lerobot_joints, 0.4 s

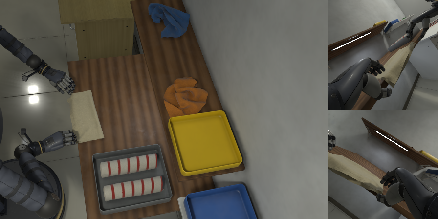R joints 44 25 -117 117 -49 -92 109, 376 7 890, 63 23 -74, 73 14 67, 31, tips 15 24 124, 21 70 125, 4 70 125, -13 70 122, -27 72 110. L joints -23 74 -28 106 28 28 19, 386 289 875, 45 -42 -79, -58 53 -62, 54, tips 15 -12 124, 21 -81 125, 4 -81 126, -13 -82 121, -28 -84 109. Torso joints 777. Base. Camera 450 -817 2424, 23 50 -84, 96 -23 12
{"right_j1.pos": 44.1, "right_j2.pos": 25.1, "right_j3.pos": -117.3, "right_j4.pos": 117.0, "right_j5.pos": -49.0, "right_j6.pos": -92.3, "right_j7.pos": 108.8, "right_grip.pos": 32, "right_thumb_x.pos": 14.9, "right_thumb_y.pos": 24.0, "right_thumb_z.pos": 124.4, "right_index_x.pos": 20.8, "right_index_y.pos": 70.0, "right_index_z.pos": 125.4, "right_middle_x.pos": 4.4, "right_middle_y.pos": 69.8, "right_middle_z.pos": 125.0, "right_ring_x.pos": -12.6, "right_ring_y.pos": 70.1, "right_ring_z.pos": 122.0, "right_little_x.pos": -27.3, "right_little_y.pos": 72.4, "right_little_z.pos": 109.6, "left_j1.pos": -23.3, "left_j2.pos": 73.9, "left_j3.pos": -27.7, "left_j4.pos": 105.9, "left_j5.pos": 28.4, "left_j6.pos": 28.2, "left_j7.pos": 19.0, "left_grip.pos": 56, "left_thumb_x.pos": 15.1, "left_thumb_y.pos": -12.4, "left_thumb_z.pos": 124.3, "left_index_x.pos": 21.3, "left_index_y.pos": -81.1, "left_index_z.pos": 125.3, "left_middle_x.pos": 3.6, "left_middle_y.pos": -81.0, "left_middle_z.pos": 125.5, "left_ring_x.pos": -12.8, "left_ring_y.pos": -81.9, "left_ring_z.pos": 121.4, "left_little_x.pos": -27.5, "left_little_y.pos": -84.1, "left_little_z.pos": 109.2, "t1.pos": 777.4, "forward.pos": 0.0, "left.pos": 0.0, "turn_left.pos": 0.0}

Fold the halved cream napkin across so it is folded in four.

{"right_j1.pos": 44.1, "right_j2.pos": 25.1, "right_j3.pos": -117.3, "right_j4.pos": 117.0, "right_j5.pos": -49.0, "right_j6.pos": -92.2, "right_j7.pos": 108.8, "right_grip.pos": 32, "right_thumb_x.pos": 15.0, "right_thumb_y.pos": 23.7, "right_thumb_z.pos": 124.4, "right_index_x.pos": 20.7, "right_index_y.pos": 69.2, "right_index_z.pos": 125.4, "right_middle_x.pos": 4.4, "right_middle_y.pos": 69.1, "right_middle_z.pos": 125.0, "right_ring_x.pos": -12.5, "right_ring_y.pos": 69.5, "right_ring_z.pos": 122.0, "right_little_x.pos": -27.3, "right_little_y.pos": 72.6, "right_little_z.pos": 109.6, "left_j1.pos": -4.1, "left_j2.pos": 70.9, "left_j3.pos": -42.3, "left_j4.pos": 93.1, "left_j5.pos": 8.7, "left_j6.pos": 42.5, "left_j7.pos": 36.8, "left_grip.pos": 71, "left_thumb_x.pos": 15.0, "left_thumb_y.pos": -4.1, "left_thumb_z.pos": 124.4, "left_index_x.pos": 21.4, "left_index_y.pos": -88.7, "left_index_z.pos": 125.3, "left_middle_x.pos": 3.6, "left_middle_y.pos": -89.5, "left_middle_z.pos": 125.5, "left_ring_x.pos": -12.8, "left_ring_y.pos": -89.5, "left_ring_z.pos": 121.4, "left_little_x.pos": -26.6, "left_little_y.pos": -88.8, "left_little_z.pos": 109.3, "t1.pos": 777.4, "forward.pos": 0.0, "left.pos": 0.0, "turn_left.pos": 0.0}
